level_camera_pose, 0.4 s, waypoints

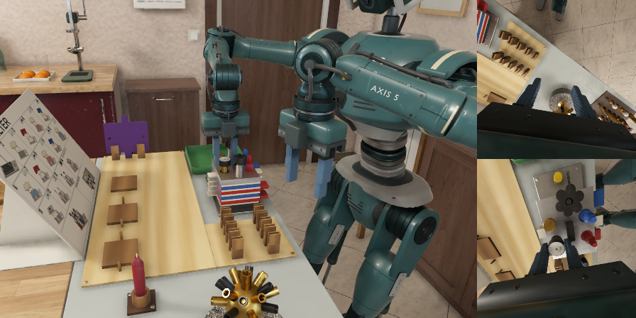R -25 402 881, -1 100 0, 97 1 24, 30. L 125 311 593, 0 100 0, 58 0 -81, 60. Base. Camera 522, 1 41 91, 100 -2 0
R494600470499600500597501524030 L531578398500600500558500419060 B500500500

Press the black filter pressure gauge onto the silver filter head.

R494600470500600500597500524000
